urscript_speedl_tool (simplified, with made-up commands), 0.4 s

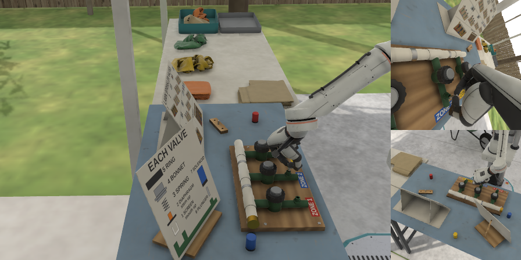R 321 799 1100, 41 91 9, -48 13 87, 0, tips 25 53 154, 26 77 156, 9 63 89, -14 60 80, -31 59 72. Base. Camera 1723, -1 51 86, 100 1 0

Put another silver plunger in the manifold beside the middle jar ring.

speedl(in_tool([0.004, 0.008, 0.013, -0.01, 0.00, 0.00]), a=5)
rq_move(255)
set_thumb([0.000, 0.000, 0.000])
set_index([0.000, 0.000, 0.000])
set_middle([0.000, 0.000, 0.000])
set_ring([0.000, 0.000, 0.000])
set_little([0.000, 0.000, 0.000])
set_base([0.000, 0.000, 0.000])
